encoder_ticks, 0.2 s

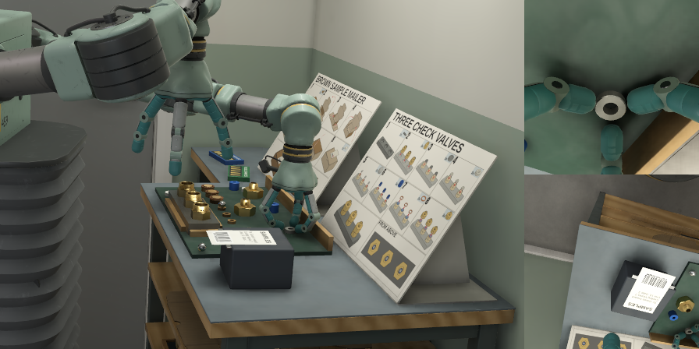R joints 104 35 -80 117 -115 125 131, 403 -135 256, 0 0 -100, 0 100 0, 142, tips 0 -82 147, 71 41 147, -71 41 147. L joints 73 33 -75 66 -140 108 71, 609 269 15, 0 0 -100, 27 96 0, 28, tips 0 22 133, 19 -11 132, -19 -11 133. Torso joints 329. Base. Camera 502 -1451 572, 2 97 -25, 100 0 7
3232,2450,1136,3383,738,3470,3539,142,0,-82,147,71,41,147,-71,41,147,2879,2418,1195,2794,456,3278,2855,28,0,22,133,19,-11,132,-19,-11,133,329,0,0,2048

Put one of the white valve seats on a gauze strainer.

3232,2450,1136,3383,738,3470,3539,142,0,-82,147,71,41,147,-71,41,147,2876,2417,1196,2793,456,3275,2857,28,0,22,133,19,-11,132,-19,-11,133,329,0,0,2048
